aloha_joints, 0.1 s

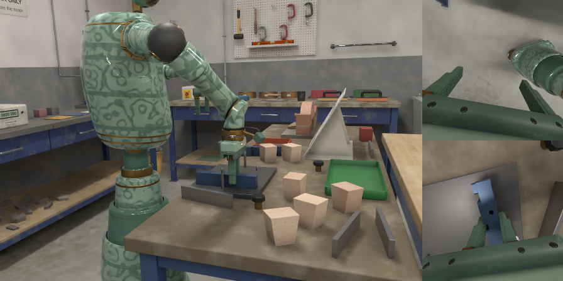R joints 77 82 -115 113 85 -62 -94, 300 -428 42, 0 0 -100, -51 -86 0, 25. L joints 13 71 -18 124 107 -114 44, 336 375 160, 0 -1 -100, -53 -85 0, 110. Torso joints 407. Base. Camera 53 -1455 368, 17 97 -19, 98 -18 -3
[0.224, 1.234, -0.317, 2.164, 1.869, -1.989, 0.765, 1.00, 1.339, 1.424, -2.012, 1.964, 1.480, -1.080, -1.634, 0.23, 0.407, 0.000, 0.000, 0.000]

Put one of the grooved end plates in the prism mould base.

[0.228, 1.231, -0.321, 2.163, 1.869, -1.993, 0.768, 1.00, 1.338, 1.424, -2.010, 1.960, 1.488, -1.080, -1.642, 0.36, 0.407, 0.000, 0.000, 0.000]
